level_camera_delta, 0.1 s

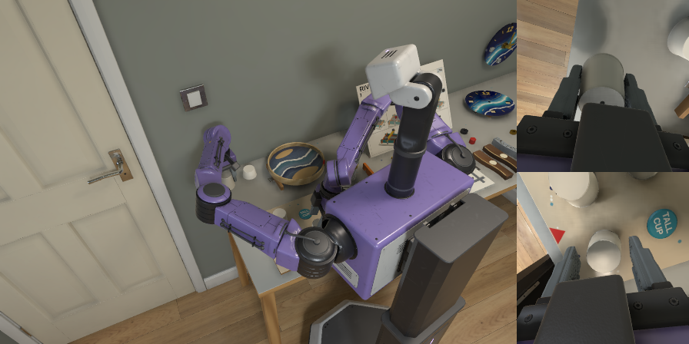R 103 933 738, -29 95 -5, -17 0 98, 63. L -213 942 962, 0 100 0, 88 0 48, 51. Base. Camera 1842, -7 69 73, 100 10 0

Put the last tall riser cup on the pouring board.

R506473539500515496493 L531457486499492499498
